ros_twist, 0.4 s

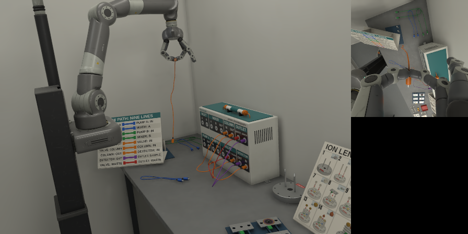R 567 206 555, 0 0 -100, 94 -35 0, 0, tips 0 -12 158, 30 100 174, 0 8 160, -30 96 176. Base. Camera -117 -1414 689, 36 90 -25, 91 -39 -11

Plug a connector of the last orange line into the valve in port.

twist: {linear: {x: 0.027, y: -0.126, z: 0.001}, angular: {x: 0.00, y: 0.01, z: 0.96}}
gripper: {position: 0.000}
thumb: {thumb_x: 0.000, thumb_y: 0.000, thumb_z: 0.000}
index: {index_x: 0.000, index_y: -0.005, index_z: 0.001}
middle: {middle_x: 0.000, middle_y: 0.000, middle_z: 0.000}
ring: {ring_x: 0.000, ring_y: 0.000, ring_z: 0.000}
cmd_vel: {linear: {x: 0.000, y: 0.000}, angular: {z: 0.000}}
